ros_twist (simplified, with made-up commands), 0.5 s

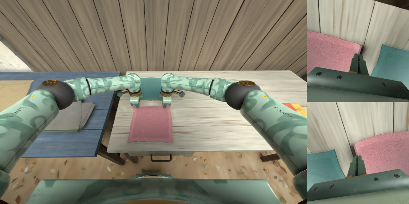R 534 -75 831, 0 1 -100, -100 1 0, 3. L 535 104 830, 1 1 -100, 100 -2 1, 3. Base. Head 0 52. Camera 137 0 1379, 61 0 -79, 0 -100 0

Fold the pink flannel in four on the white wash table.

right_twist: {linear: {x: -0.022, y: 0.000, z: 0.024}, angular: {x: 0.00, y: -0.09, z: 0.00}}
right_gripper: {position: 0.001}
left_twist: {linear: {x: -0.022, y: 0.000, z: 0.025}, angular: {x: -0.02, y: -0.08, z: 0.00}}
left_gripper: {position: 0.001}
cmd_vel: {linear: {x: 0.000, y: 0.000}, angular: {z: 0.000}}
head: {pan: 0.00, tilt: 0.00}
